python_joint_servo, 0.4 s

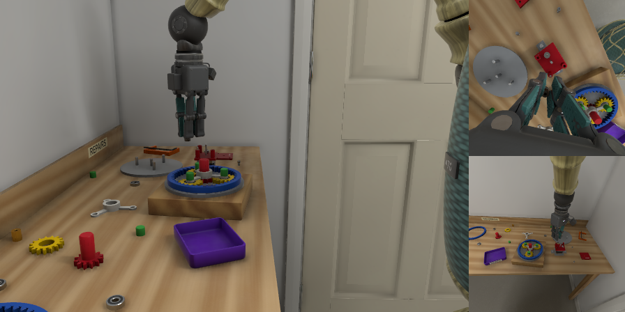R joints 152 -4 -5 110 8 -42 122, 694 -237 120, 0 0 -100, -76 65 0, 13. Torso joints 496. Camera 392 642 295, 21 -94 -25, -98 -22 0
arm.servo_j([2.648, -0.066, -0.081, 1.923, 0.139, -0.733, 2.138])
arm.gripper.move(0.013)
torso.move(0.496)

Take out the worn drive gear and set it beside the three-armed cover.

arm.servo_j([2.568, -0.151, -0.014, 1.761, 0.187, -0.808, 2.201])
arm.gripper.move(0.000)
